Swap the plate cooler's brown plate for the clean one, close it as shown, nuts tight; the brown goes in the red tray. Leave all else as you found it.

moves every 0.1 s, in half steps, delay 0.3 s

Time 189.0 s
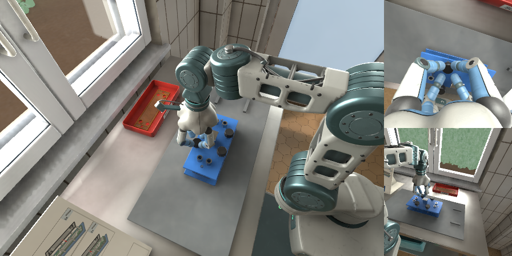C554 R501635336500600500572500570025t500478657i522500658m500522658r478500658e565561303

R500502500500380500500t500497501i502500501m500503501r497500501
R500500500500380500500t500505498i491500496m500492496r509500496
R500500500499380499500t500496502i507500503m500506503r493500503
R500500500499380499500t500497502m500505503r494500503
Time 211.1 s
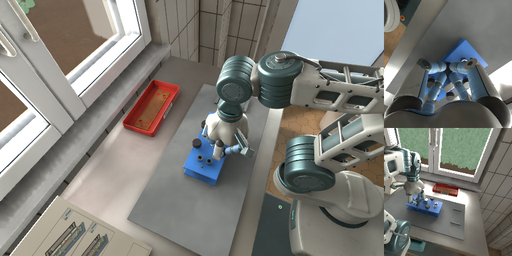C554 R520635328500600500405500532018t500481657i518500657m500518657r482500657e589562306

R500500500500380500500
R500500500500380500500
R499500501500380500500
R500500500500380500500
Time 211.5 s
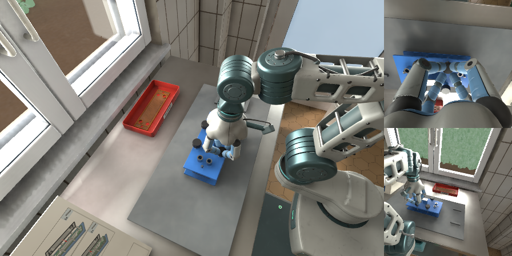C554 R520635328500600500423500436018t500481657i518500657m500518657r481500657e591562316

R500500500500380500500
R500500500500380500500
R500500500500380500500
R500500500500380500500
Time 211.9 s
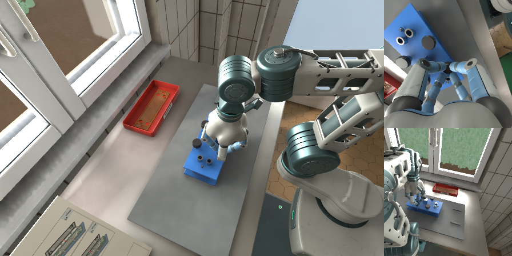C554 R520635328500600500502500400018t500481657i518500657m500518657r481500657e591561322

R500500500499380501500
R500500500499388501500
R501500501500428500500
hold
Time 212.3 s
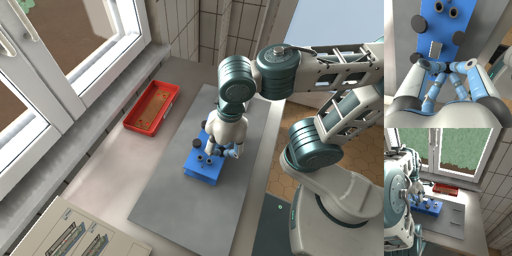C554 R520635328500600500572500431018t500481657i518500657m500518657r481500657e591561326

hold
R500500500
R500502500
R500514500500500500500
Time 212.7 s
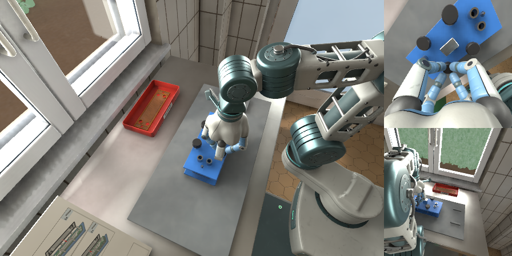C554 R520635328500600500594500467018t500481657i518500657m500518657r481500657e592561328

R500522500500508500500
R500518500500550500500
R500516500499594499500
R500514500499618499500i501500501m500501501
R500514500499622499500
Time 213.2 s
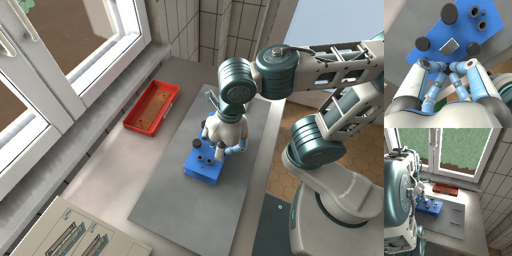C554 R520637328500600500594500465018t500481657i518500657m500518657r482500657e591561328

R500514500500622497500r499500501
R500514500500622497500m500501501e494502469
R500514500501622499500
R500516500500622500500
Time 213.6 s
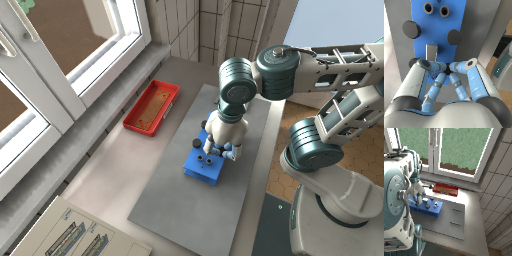C554 R520637328499600500542500409018t500481657i518500657m500518657r482500657e592561325

R500514500499622499500t500500501m500502501
R500514500499624499500r499500501
R500516500500624497500t500499501i502500502
R500516500500622497500m500502502
